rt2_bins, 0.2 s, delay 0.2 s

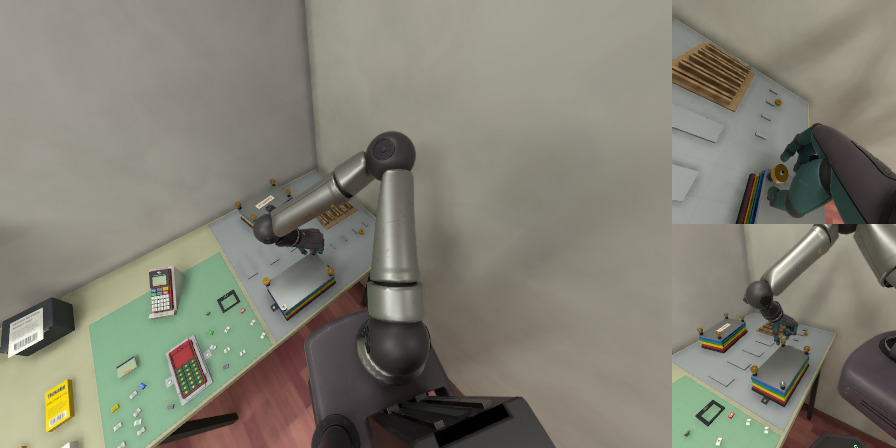R 430 97 956, 0 0 -100, 17 -99 0, 23, tips 15 20 124, 16 73 125, 6 44 73, -10 41 64, -21 38 58. Base. Camera 14 133 1641, 58 -17 -80, -28 -96 0

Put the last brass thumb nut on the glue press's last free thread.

0 132 117 139 128 128 138 192 128 128 128 128 128 128 128 128 128 128 127 128 128 128 128 128 128 128
